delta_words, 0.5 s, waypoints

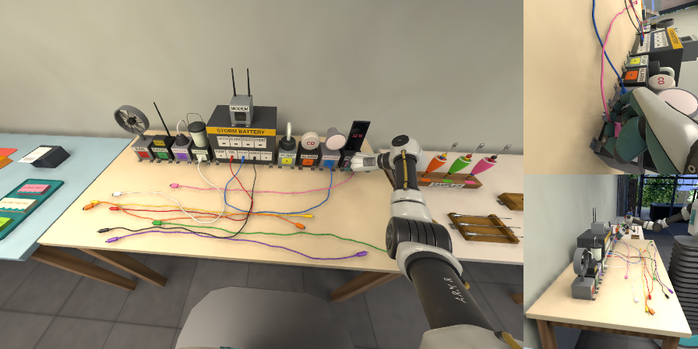R 393 556 543, 5 80 60, -100 0 9, 0, tips 20 38 105, 21 53 107, 7 45 62, -10 43 56, -22 42 51. Base. Camera 583, 0 73 68, 100 1 0

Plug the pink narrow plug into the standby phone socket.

R left 1 up 4 away 10 tipaway 0t499506498i500493497m500500500r499499500l500500500 B500500500
